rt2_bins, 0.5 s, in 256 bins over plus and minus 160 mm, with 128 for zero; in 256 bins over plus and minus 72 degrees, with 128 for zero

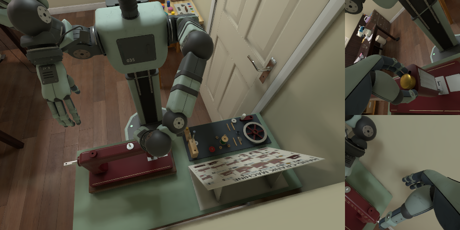R 438 -186 478, 0 0 -100, 100 0 0, 81, tips 13 -10 103, 18 89 104, 3 90 105, -11 90 102. L 473 -35 240, 0 0 -100, 88 48 0, 38, tips 12 -14 104, 20 -65 105, 6 -65 105, -9 -34 55. Base. Camera 750 -7 849, -52 13 -85, 24 97 0

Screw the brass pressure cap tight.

0 128 128 128 128 128 128 0 128 128 128 128 128 128 128 128 128 128 128 128 127 128 128 128 127 221 135 128 128 128 128 128 128 128 128 128 128 128 128 128 128 128
